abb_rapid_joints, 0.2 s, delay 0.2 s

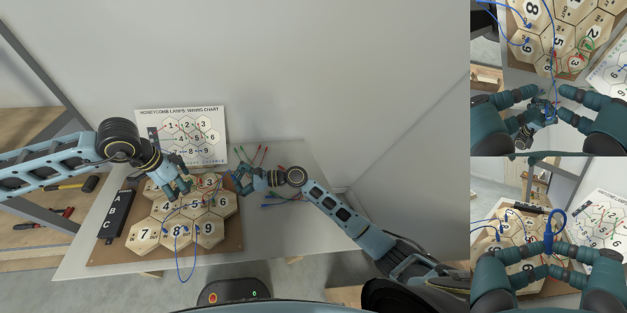R joints 12 38 -33 107 97 -45 8, 455 -25 183, 25 92 -30, 94 -15 30, 6, tips 19 -11 108, 19 11 108, -19 6 107, -19 -6 107. L joints 88 61 -86 128 -89 72 84, 403 121 264, 13 -33 -94, 95 30 3, 24, tips 19 20 109, 19 -20 109, -19 -20 109, -19 20 109. Torso joints 774. Base. Head -5 48. Camera 132 -7 673, 67 -6 -74, -9 -100 0
T_ROB_R: MoveAbsJ [12.4,38.0,-32.7,106.8,97.2,-44.6,8.4], vmax, fine, tool0;
T_ROB_R: g_MoveTo 6.1;
T_ROB_R: Set_thumb [18.5,-10.8,108.3];
T_ROB_R: Set_index [18.6,11.5,108.4];
T_ROB_R: Set_middle [-18.6,5.9,107.3];
T_ROB_R: Set_ring [-18.6,-5.8,107.3];
T_ROB_L: MoveAbsJ [88.0,61.1,-86.0,128.4,-89.4,71.7,84.3], vmax, fine, tool0;
T_ROB_L: g_MoveTo 23.7;
T_ROB_L: Set_thumb [18.6,19.7,109.3];
T_ROB_L: Set_index [18.6,-20.2,109.1];
T_ROB_L: Set_middle [-18.6,-19.8,109.4];
T_ROB_L: Set_ring [-18.6,19.7,109.2];
Set_torso [774.3];
Set_base [0.0,0.0,0.0];
Set_head [-5.0,48.0];

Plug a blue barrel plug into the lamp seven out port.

T_ROB_R: MoveAbsJ [12.4,38.0,-32.7,106.9,97.2,-44.6,8.4], vmax, fine, tool0;
T_ROB_R: g_MoveTo 0.0;
T_ROB_R: Set_thumb [18.5,-7.6,106.2];
T_ROB_R: Set_index [18.6,4.6,103.5];
T_ROB_R: Set_middle [-18.6,1.4,104.4];
T_ROB_R: Set_ring [-18.6,-1.4,104.4];
T_ROB_L: MoveAbsJ [81.5,47.2,-86.7,129.7,-114.7,59.9,129.3], vmax, fine, tool0;
T_ROB_L: g_MoveTo 23.4;
T_ROB_L: Set_thumb [18.6,20.4,109.0];
T_ROB_L: Set_index [18.6,-19.5,109.2];
T_ROB_L: Set_middle [-18.6,-19.5,109.2];
T_ROB_L: Set_ring [-18.6,19.5,109.0];
